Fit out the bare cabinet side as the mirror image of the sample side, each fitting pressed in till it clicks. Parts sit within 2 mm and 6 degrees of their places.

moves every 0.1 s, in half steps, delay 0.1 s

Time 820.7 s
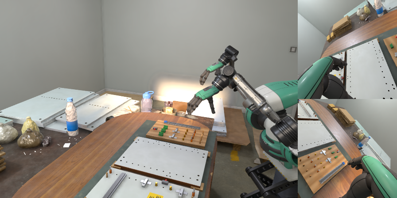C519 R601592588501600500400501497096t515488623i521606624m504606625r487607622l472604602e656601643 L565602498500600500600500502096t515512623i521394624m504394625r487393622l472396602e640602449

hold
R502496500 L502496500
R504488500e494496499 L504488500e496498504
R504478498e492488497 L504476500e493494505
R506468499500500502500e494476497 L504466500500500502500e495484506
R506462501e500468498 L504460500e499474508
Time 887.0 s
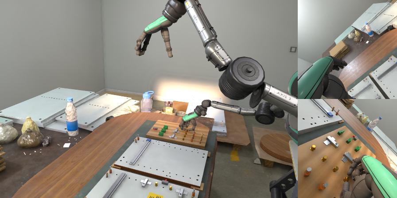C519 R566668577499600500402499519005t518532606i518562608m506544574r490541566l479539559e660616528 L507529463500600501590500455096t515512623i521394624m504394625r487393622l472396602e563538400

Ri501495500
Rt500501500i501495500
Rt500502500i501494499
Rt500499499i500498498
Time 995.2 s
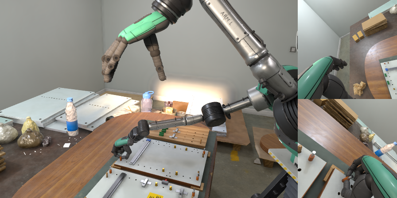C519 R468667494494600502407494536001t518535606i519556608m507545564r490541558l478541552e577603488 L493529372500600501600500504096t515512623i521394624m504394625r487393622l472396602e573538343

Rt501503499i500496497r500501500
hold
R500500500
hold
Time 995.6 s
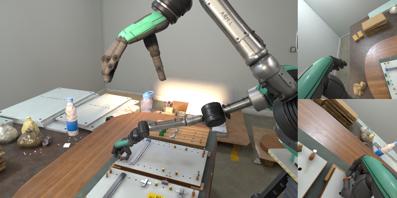C519 R468668494494600502407494536001t518535606i519556608m507545564r490542558l478541552e577603488 L493529372500600501600500504096t515512623i521394624m504394625r487393622l472396602e573538343

hold
Rt500502500i500498499
Rt499500500i500499500
Rt500499500i500501500
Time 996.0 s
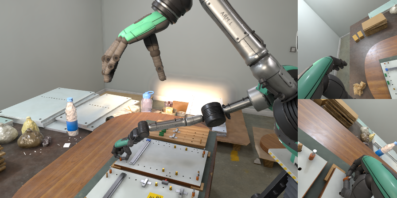C519 R468668494494600502407494536001t518534606i519556608m507545564r490542558l478541552e576602488 L493529372500600501600500504096t515512623i521394624m504394625r487393622l472396602e573538343

Rt500498500i500502500
Rt501497500i500502500
Rt500497500i499503499
Rt500496500i499506500m500499504r500499502l500499502
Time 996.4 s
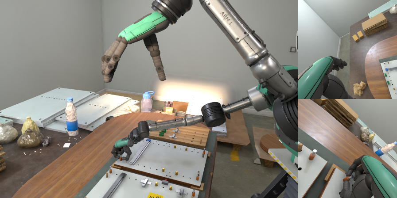C519 R468668494494600502407494536005t518531606i518559608m507545564r490542558l478541552e576602488 L493529372500600501600500504096t515512623i521394624m504394625r487393622l472396602e573538343

Rt499498500m500500506r500498504l500499504
Rm500500506r500497504l500499503
Rm500500505r500498503
R500492500m500499504r500500502l501500502
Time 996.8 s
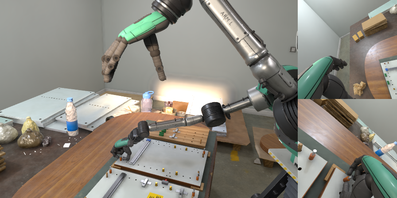C519 R468668494494600502407494536010t517529606i518564608m507544571r490539562l478540556e576602488 L493529372500600501600500504096t515512623i521394624m504394625r487393622l472396602e573538343

R500478500r500500502
R500464500r500500502
R502458500r500500502l500500502
R506464499498500498500
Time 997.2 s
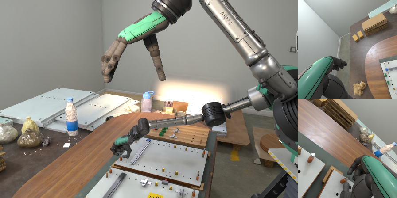C519 R468662494494600502407493536009t517529606i518564608m507543574r490539564l479540558e578603490 L493529372500600501600500504096t515512623i521394624m504394625r487393622l472396602e573538343

R515480495496500496500r500501501
R519494494497500494500r500501501l501500501
R519500492497500494500
R515500495496500496500
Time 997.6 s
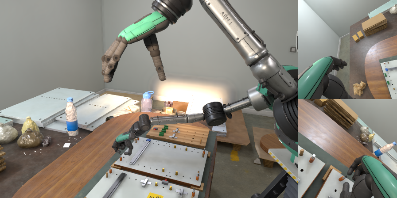C519 R471660493497600500407497536009t517529606i518564608m507543574r490540566l479540559e579604493 L493529372500600501600500504096t515512623i521394624m504394625r487393622l472396602e573538343

R508506497
R504512500
R500514500
R502516502
